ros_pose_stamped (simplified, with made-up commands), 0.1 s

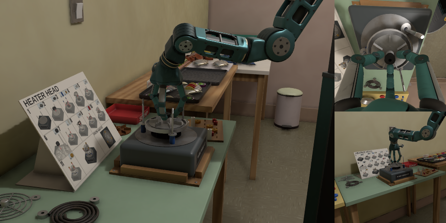R 499 -218 162, -1 1 -100, -27 96 1, 34, tips 0 -25 153, 22 13 152, -22 12 152. Base. Camera 1060 748 517, -48 -82 -30, -87 50 1
pose: {position: {x: 0.4986, y: -0.2177, z: 0.1617}, orientation: {x: 0.137, y: -0.991, z: -0.005, w: 0.002}}
gripper: {position: 0.0338}
thumb: {thumb_x: 0.0000, thumb_y: -0.0254, thumb_z: 0.1529}
index: {index_x: 0.0219, index_y: 0.0127, index_z: 0.1522}
middle: {middle_x: -0.0216, middle_y: 0.0125, middle_z: 0.1522}
base: {forward: 0.0000, left: 0.0000, turn_left: 0.000}

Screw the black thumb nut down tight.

pose: {position: {x: 0.4986, y: -0.2181, z: 0.1614}, orientation: {x: 0.363, y: -0.932, z: -0.002, w: 0.002}}
gripper: {position: 0.0335}
index: {index_x: 0.0222, index_y: 0.0125, index_z: 0.1522}
middle: {middle_x: -0.0216, middle_y: 0.0128, middle_z: 0.1522}
base: {forward: 0.0002, left: 0.0000, turn_left: 0.000}
